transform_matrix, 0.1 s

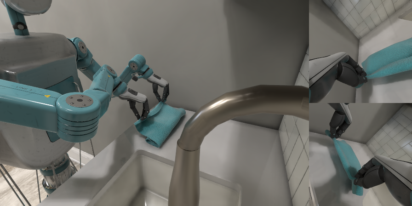R 398 113 90, 11 2 -99, 98 16 11, 0, tips 16 37 125, 21 52 126, 6 52 126. L 461 301 91, 11 0 -99, -99 -6 -11, 0, tips 15 -36 125, 21 -49 125, 5 -48 126. Base. Camera 583 -501 460, -18 88 -43, 98 19 -1
right matrix: -0.158 0.982 0.106 0.398 0.987 0.157 0.017 0.113 0.000 0.108 -0.994 0.090; gripper: 0.000; thumb: 0.016 0.037 0.125; index: 0.021 0.052 0.126; middle: 0.006 0.052 0.126
left matrix: 0.061 -0.992 0.109 0.461 -0.998 -0.061 0.005 0.301 0.002 -0.109 -0.994 0.091; gripper: 0.000; thumb: 0.015 -0.036 0.125; index: 0.021 -0.049 0.125; middle: 0.005 -0.048 0.126
base: 0.000 0.000 0.000

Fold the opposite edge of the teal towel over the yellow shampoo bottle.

right matrix: -0.158 0.987 0.006 0.390 0.987 0.158 0.005 0.116 0.005 0.006 -1.000 0.047; thumb: 0.019 0.070 0.110; index: 0.019 0.033 0.116; middle: 0.004 0.039 0.119
left matrix: 0.061 -0.998 0.012 0.453 -0.998 -0.061 0.001 0.304 0.000 -0.012 -1.000 0.047; thumb: 0.019 -0.068 0.110; index: 0.019 -0.030 0.116; middle: 0.005 -0.038 0.120
